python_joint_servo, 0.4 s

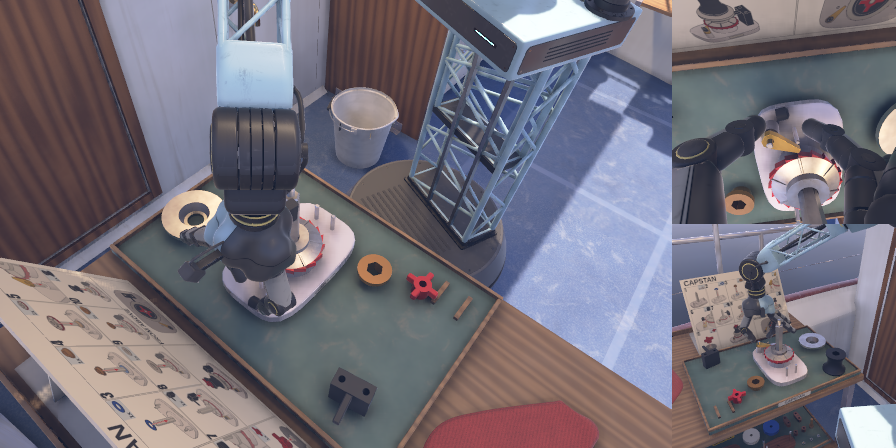R joints 1 62 51 89 120 -58 -35, 725 364 89, 7 -4 -100, 24 -97 6, 40, tips 0 -32 176, 30 124 158, 0 31 178, -30 123 159. Torso joints 584. Camera 820 709 699, -33 -51 -79, -88 47 7
arm.servo_j([0.025, 1.084, 0.893, 1.545, 2.090, -1.013, -0.605])
arm.gripper.move(0.040)
arm.move_thumb(0.000, -0.032, 0.176)
arm.move_index(0.030, 0.124, 0.158)
arm.move_middle(0.000, 0.031, 0.178)
arm.move_ring(-0.030, 0.123, 0.159)
torso.move(0.584)

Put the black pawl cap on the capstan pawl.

arm.servo_j([0.015, 1.112, 0.875, 1.534, 2.072, -0.995, -0.588])
arm.gripper.move(0.025)
arm.move_thumb(0.000, -0.024, 0.175)
arm.move_index(0.030, 0.123, 0.159)
arm.move_middle(0.000, 0.019, 0.176)
arm.move_ring(-0.030, 0.123, 0.158)
